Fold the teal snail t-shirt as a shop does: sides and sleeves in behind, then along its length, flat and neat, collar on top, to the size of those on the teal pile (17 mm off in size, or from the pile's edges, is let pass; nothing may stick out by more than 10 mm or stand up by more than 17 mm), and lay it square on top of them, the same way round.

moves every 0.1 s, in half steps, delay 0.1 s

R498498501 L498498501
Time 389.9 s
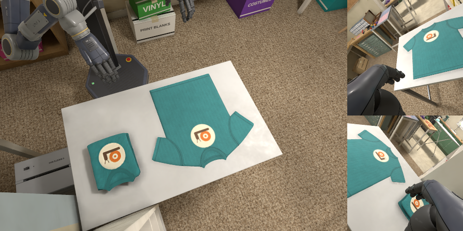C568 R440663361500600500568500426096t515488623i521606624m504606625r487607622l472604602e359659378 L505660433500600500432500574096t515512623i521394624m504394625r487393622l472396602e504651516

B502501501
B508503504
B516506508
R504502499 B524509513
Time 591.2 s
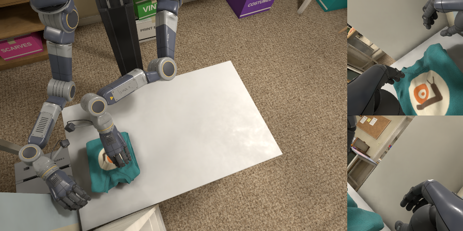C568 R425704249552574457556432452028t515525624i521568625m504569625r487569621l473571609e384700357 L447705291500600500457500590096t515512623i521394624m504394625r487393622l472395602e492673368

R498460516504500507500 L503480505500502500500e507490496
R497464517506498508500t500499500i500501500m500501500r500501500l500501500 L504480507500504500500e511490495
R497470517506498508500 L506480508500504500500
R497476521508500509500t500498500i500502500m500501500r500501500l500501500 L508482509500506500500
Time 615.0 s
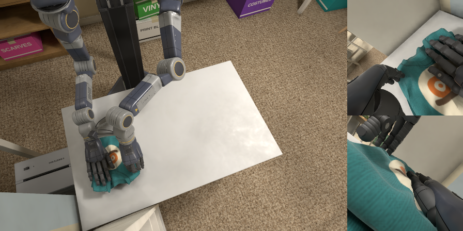C568 R432734281517588456531452418028t551605574i527644597m504653601r482645597l460623585e396715399 L460713288494598516474483595096t515512623i521394624m504394625r487393622l472395602e501675368

L492498498
L493500497
Rr500499501 L494500499
L496500501i500501500m501500499
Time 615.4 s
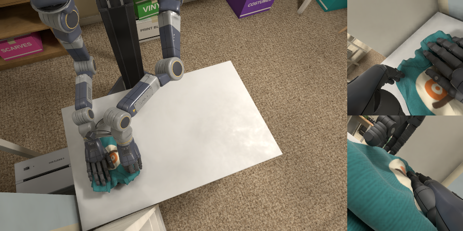C568 R432734281517588456531452418028t551605574i527644597m504653601r482645597l460623585e396715399 L458713287494598516474483595096t515512623i521394624m504394625r487393622l472395602e499673368

L497500499
hold
hold
hold
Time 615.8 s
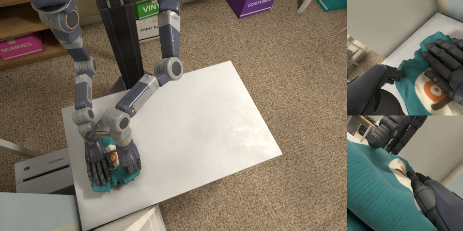C568 R432734281517588456531452418028t551605574i527644597m504653601r482645597l460623585e396715399 L457713287494598516474483595096t515512623i521395624m504394625r487393622l472395602e498673367

Lm500500501
hold
Rt500499500
Rt500499500 Li500501500
Rt499500500 Li500503501
Rt499501500 Li500504501
Li500504501
Li500504501
Rt500500501 Li500504501
Rt501499501 Li500505501
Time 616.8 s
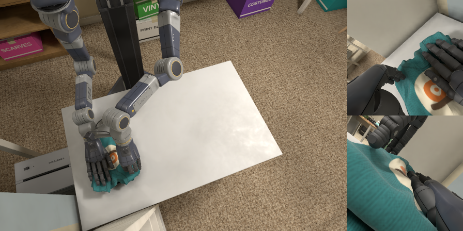C568 R432734281517588456531453417028t550606573i527644597m504653601r482645597l460623585e396715399 L457713287494599516474483595096t515512623i521399625m504394625r487393622l472395602e498673367

Li500505501
Rt500499501 Li500504501
Lm499500500
Rr500500501
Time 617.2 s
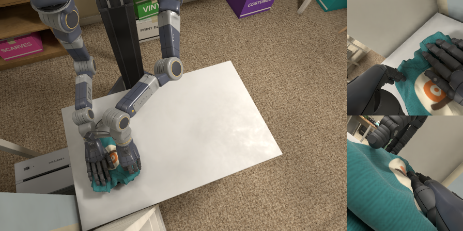C568 R432734281517588456531453417028t551605574i527644597m504653601r482645597l460623585e396715399 L457713287494599516474483595096t515512623i521404626m504394625r487393622l472395602e498673367

Rt499500501 Li500503501
Li500502501m500499500
Rr500500501
Rt500499501r500500499 Li500500499
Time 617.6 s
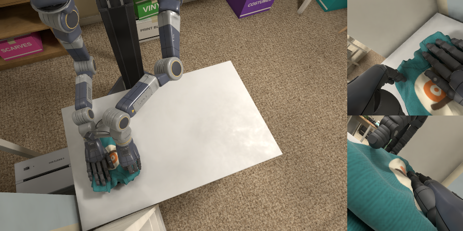C568 R432734281517588456531453417028t551605574i527644597m504653601r482646597l460623585e396715399 L457713287494599516474483595096t515512623i521405627m503394625r487393622l472395602e498673367

Rt501499501 Li500499499
Rt500499501 Li500498499m501500500
Rr500501499 Li500498500
Rt499500501
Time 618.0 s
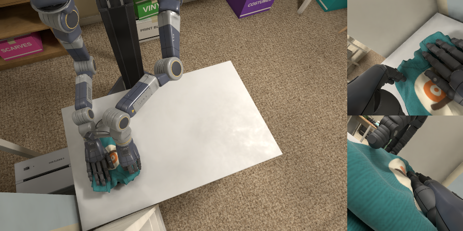C568 R432734281517588455531452418028t551605574i527644597m504653601r483645598l460623585e396715399 L457713287494598516474483595096t515512623i521404626m504393625r487393622l472395602e498673367

Rr500501498
Rr500501497
Rt500499501 Lm500500499
Rt501499501r500501497
Rr500501497
Rt499500500r499501496
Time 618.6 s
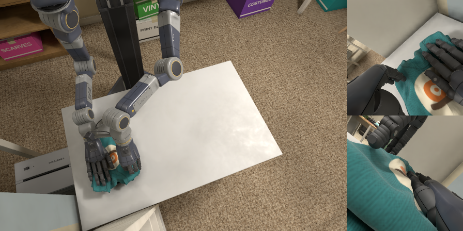C568 R432734281517588455531452418029t551605574i527644597m504653601r483645598l460623585e396715399 L457713287494598516474483595096t515512623i521404626m504394625r487393622l472395602e498673367

Rt499500500r499502495 Li500499500
Rr499503494 Lm500500501
Rt501499501r499501497
Rr500498502 Li500499499
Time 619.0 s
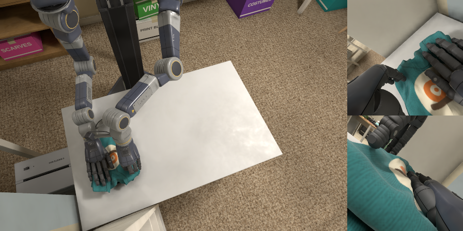C568 R432734281517588456531453417028t550605574i527644597m504653601r482647593l460623585e396715399 L457713287494598516474483595096t515512623i521403627m504393625r487393622l472395602e498673367

Rr500498504 Li500498499
Rr501498504
Rr501498504
hold
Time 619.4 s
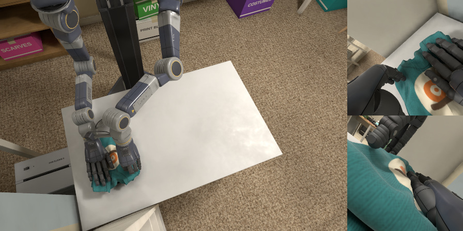C568 R432734281517588456530453417029t551605574i527644597m504653601r482646595l460623585e396715399 L457713287494598516474483595096t515512623i521402626m504393625r487393622l472395602e498673367

Rr500499502 Li500500501
Li500501500
Li500502500
Li500501500
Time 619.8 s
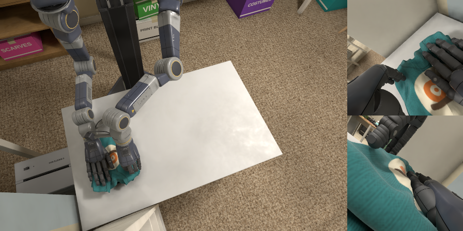C568 R432734281517588456530453417029t551605574i527644597m504653601r483645597l460623585e396715399 L457713287494598516474483595096t515512623i521402626m504393625r487393622l472395602e498673367

hold
Rr500499501 Li500501501
Li500501500
R502504503 L499496503
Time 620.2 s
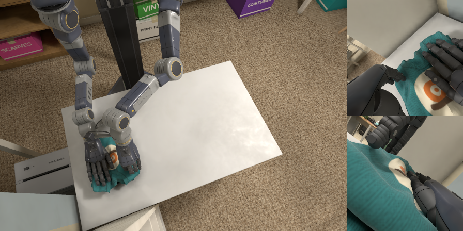C568 R432734281517588456530453417029t551605574i527644597m504653601r483645597l460623585e396715399 L457713287494599516474483595096t515512623i521403627m504394625r487393622l472395602e498673367

R502496503r500499501 L499490503i500499499
R501488502t501500500 L501486502e503488493
R501478502 L501484502i500494499
R501472502 L501480502i500494499
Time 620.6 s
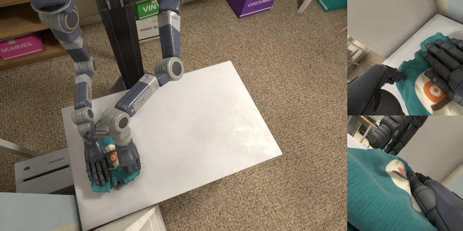C568 R432732281517588456531453417029t551605574i527644597m504653601r483644598l460623585e396715398 L457711287494598516474483595096t515512623i521402626m504393625r487393622l472395602e499672367

R501468502t501500500 L501478502i500493499
R499470503t503500500r500501499 L501476502
R499472503 L501478504
R497474502t503499500 L501478504
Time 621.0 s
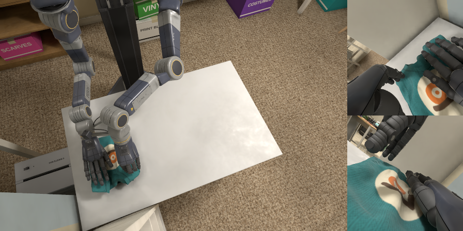C568 R432726281517588456531453417029t554605574i527644597m504653601r483645597l460623585e395715397 L457707287494598516474483595096t515512623i521395625m504393625r487393622l472395602e499670366

R495474503501498502500 L501478502
R491474504 L502478503
R486472504501498502500 L502480506
R480472506503496501500 L500480507497500499500
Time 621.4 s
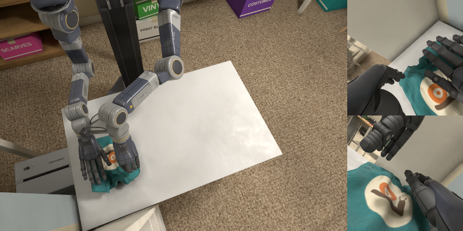C568 R430720281516589457532454417030t556604574i527644597m504653601r483645597l460623585e394715395 L457702287494598516474483595096t515512623i521396625m504393625r487393622l472395602e499668365

R477474505503494501500 L499480510
R474476505504492502500 L500480514496502498500
R470476505504492502500 L500480514494504499500
R467478508504492502500 L499484517494504499500
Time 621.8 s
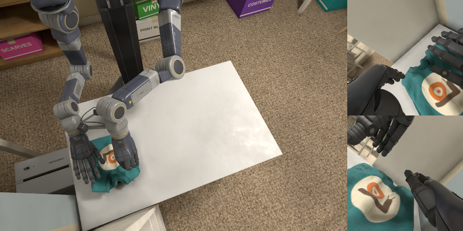C568 R424715282517590460537456418030t556604574i527644597m504653601r483645597l460623585e393715392 L457698289495599514475486596096t515512623i521396625m504393625r487393622l472395602e500668365

R465480509504492502500 L499484520494502499500
R465482509504492502500 L497484521493502497500
R462484508504492502500 L497486521493504497500
R461488507504490502500 L497488521494504499500
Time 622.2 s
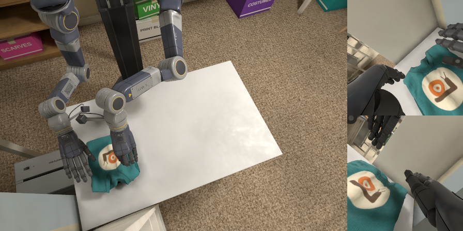C568 R416711283518591464543459419030t556604574i527644597m504653601r483645597l460623585e390714389 L456695292497600509477491597096t515512623i521396625m504393625r487393622l472395602e502670366

R461490507507490503500 L498490523494504499500
R462492508507492503500 L500490522493504497500
R465492509504492502500 L499490520493502497500
R468494507504492502500 L498494518494502499500e511504502
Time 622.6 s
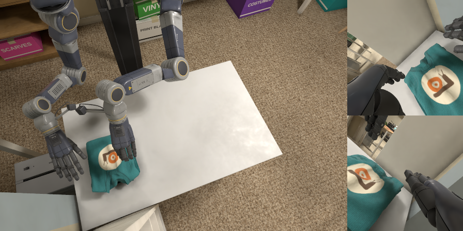C568 R408709285519593469549463421030t556604574i527644597m504653601r483645597l460623585e386713385 L455693296499600504480496598096t515512623i521396625m504393625r487393622l472395602e504673368

R471496507504494502500 L498494518494504499500
R477496505503494501500 L500494514
R482496505501496502500 L501496512497502499500
R491498504501498502500
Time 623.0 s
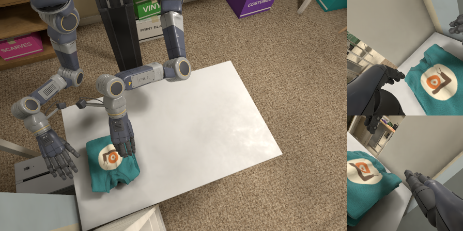C568 R401708286519594472554466423030t556604574i527644597m504653601r483645597l460623585e383712382 L455692299500600501482499598096t515512623i521396625m504393625r487393622l472395602e506674369

hold
hold
hold
hold
R500500500499498498500
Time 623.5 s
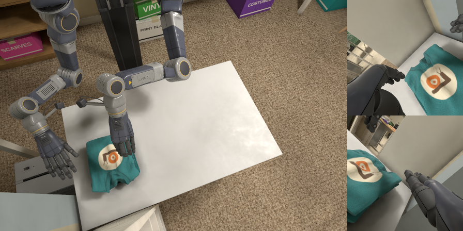C568 R401708286519594472554466423030t556604574i527644597m504653601r483645597l460623585e382711382 L455692300500600500482500598096t515512623i521396625m504393625r487393622l472395602e507675369

R501502497499496498500
R500504493497494499500
R502504492496492498500
R502506492498492497500
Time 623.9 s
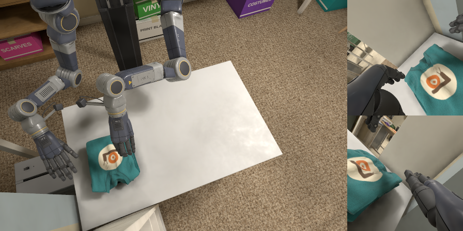C568 R401709284521594472557465425030t556604574i527644597m504653601r483645597l460623585e382711381 L455692300500600500482500598096t515512623i521396625m504393625r487393622l472395602e507675369

R501508490498490497500
R501508487496490498500
R501510487496490498500
R502512489496490498500e486494490
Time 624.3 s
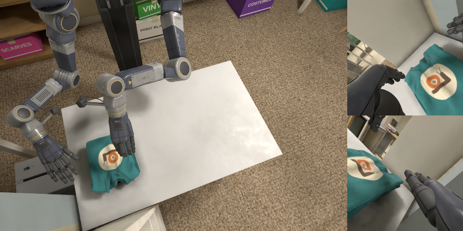C568 R401712281525592472561462431030t556604574i527644597m504653601r483645597l460623585e380710379 L455692300500600500482500598096t515512623i521396625m504393625r487393622l472395602e507675369

R502514489495490496500
R501516487497490495500
R501518487498490497500
R502518489497492499500
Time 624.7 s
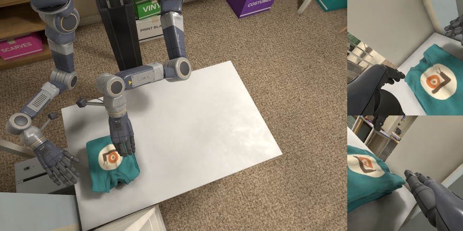C568 R401715278530591472565458437030t556604574i527644597m504653601r483645597l460623585e378709377 L455692300500600500482500598096t515512623i521396625m504393625r487393622l472395602e507675369

R503520491497492499500
R504520492496494498500
R502520492499496498500
R503520493500496500500
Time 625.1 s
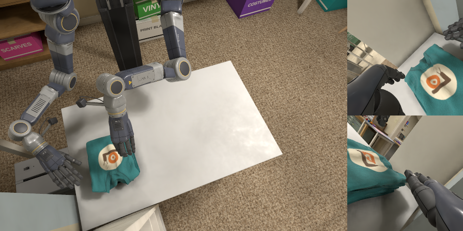C568 R402720275533590472568456441030t556604574i527644597m504653601r483645597l460623585e378708375 L455692300500600500482500598096t515512623i521396625m504393625r487393622l472395602e507675369

R503520493
R502522496
R503522498
R504522499
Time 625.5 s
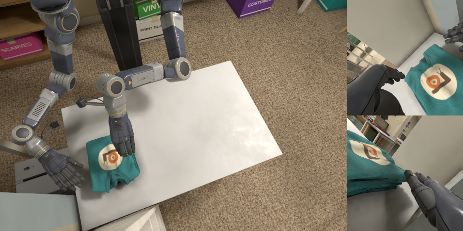C568 R402725274533590472569457442030t556604574i527644597m504653601r483645597l460623585e378708374 L455692300500600500482500598096t515512623i521396625m504393625r487393622l472395602e507675369

R503522498
R503520498
R503520501
R503518501
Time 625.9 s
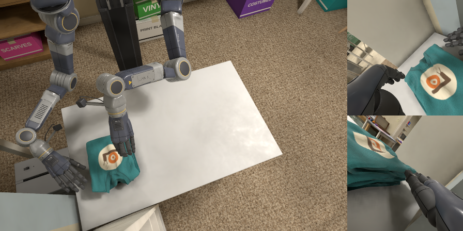C568 R403731273533590472569457442030t556604574i527644597m504653601r483645597l460623585e379708374 L455692300500600500482500598096t515512623i521396625m504393625r487393622l472395602e507675369

R503516501
R503512501
R504508502
hold
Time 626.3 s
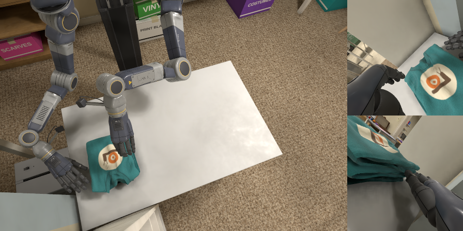C568 R403734272533590472569457442030t556604574i527644597m504653601r483645597l460623585e379708374 L455692300500600500482500598096t515512623i521396625m504393625r487393622l472395602e507675369

R504500502
R505498504
R508496504
R509496503
